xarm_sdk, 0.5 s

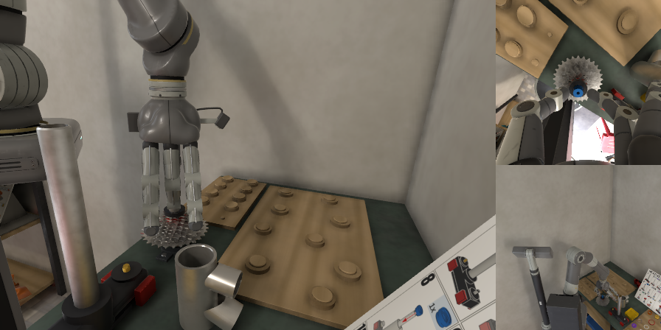R 339 -220 109, 0 0 -100, -19 -98 0, 31, tips 0 -28 176, 30 121 160, 0 26 178, -30 121 160. Camera 257 -679 320, 43 85 -31, 90 -44 4
arm.set_servo_cartesian([338.5, -220.1, 109.4, 179.9, 0.1, -11.0])
arm.set_gripper_position(175)
arm.move_thumb(0.0, -28.4, 175.9)
arm.move_index(30.3, 121.5, 159.9)
arm.move_middle(0.0, 26.3, 177.8)
arm.move_ring(-30.3, 121.3, 160.1)

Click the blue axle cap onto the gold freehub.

arm.set_servo_cartesian([338.8, -220.0, 163.2, 179.9, 0.1, -11.1])
arm.set_gripper_position(177)
arm.move_thumb(0.0, -28.7, 175.9)
arm.move_index(30.3, 123.6, 157.2)
arm.move_middle(0.0, 26.6, 177.7)
arm.move_ring(-30.3, 125.7, 155.7)
